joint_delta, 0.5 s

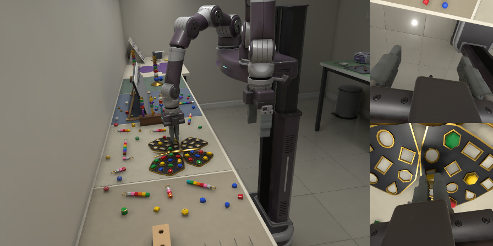R joints -40 70 20 70 0 20 -61, 394 88 34, 0 0 -100, 98 17 0, 11. L joints 71 23 23 116 0 18 -72, 163 492 240, 0 0 -100, 0 -100 0, 94. Torso joints 859. Base. Camera 470 1239 599, -10 -91 -40, -99 14 -6

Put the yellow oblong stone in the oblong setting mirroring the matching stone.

R499525497480500498501489
